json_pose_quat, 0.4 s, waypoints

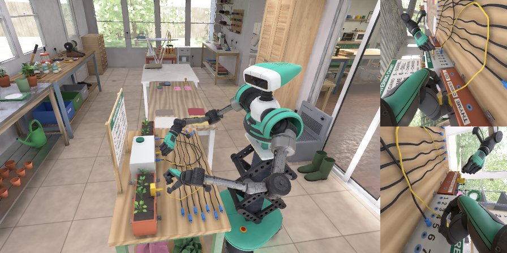R 647 0 91, 70 2 -71, -2 100 1, 0, tips 18 40 106, 20 50 107, 6 45 63, -10 43 56, -22 42 51. L 629 302 121, 71 0 -70, -1 100 -1, 10, tips 18 -29 107, 17 -65 108, 6 -44 71, -10 -40 65, -22 -40 58. Base. Camera 639 1030 864, -14 -86 -49, -99 14 3
{"right": {"position": [0.647, 0.000, 0.091], "rotation": [0.380, -0.009, 0.925, 0.007], "gripper": 0.000, "thumb": [0.018, 0.040, 0.106], "index": [0.020, 0.050, 0.107], "middle": [0.006, 0.045, 0.063], "ring": [-0.010, 0.043, 0.056], "little": [-0.022, 0.042, 0.051]}, "left": {"position": [0.629, 0.302, 0.121], "rotation": [0.385, -0.005, 0.923, -0.002], "gripper": 0.010, "thumb": [0.018, -0.029, 0.107], "index": [0.017, -0.065, 0.108], "middle": [0.006, -0.044, 0.071], "ring": [-0.010, -0.040, 0.065], "little": [-0.022, -0.040, 0.058]}, "base": [0.000, 0.000, 0.000]}

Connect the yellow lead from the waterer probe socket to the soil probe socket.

{"right": {"position": [0.658, -0.001, 0.091], "rotation": [0.381, -0.008, 0.925, 0.007], "gripper": 0.001, "thumb": [0.022, 0.062, 0.091], "index": [0.024, 0.031, 0.092], "ring": [-0.010, 0.042, 0.056], "little": [-0.021, 0.041, 0.051]}, "left": {"position": [0.628, 0.302, 0.126], "rotation": [0.384, -0.005, 0.923, -0.002], "gripper": 0.011, "thumb": [0.018, -0.028, 0.106], "middle": [0.006, -0.044, 0.074], "ring": [-0.010, -0.040, 0.066], "little": [-0.021, -0.040, 0.059]}}
